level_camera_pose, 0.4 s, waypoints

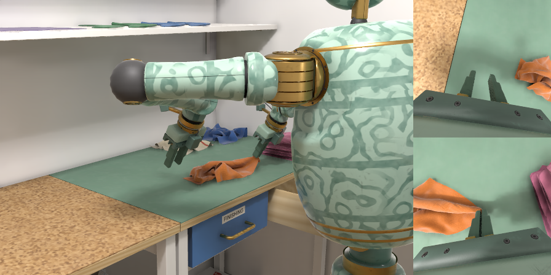R 173 461 1625, -38 86 33, 65 -1 76, 2. L -92 398 1326, -36 88 30, 65 1 76, 30. Base. Camera 1312, 0 24 97, 100 0 0
R543615656462586533565499576002 L477600582464588530565501576030 B500500500

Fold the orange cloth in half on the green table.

R543615656462586533565499576000 L477600581464588530565500576030
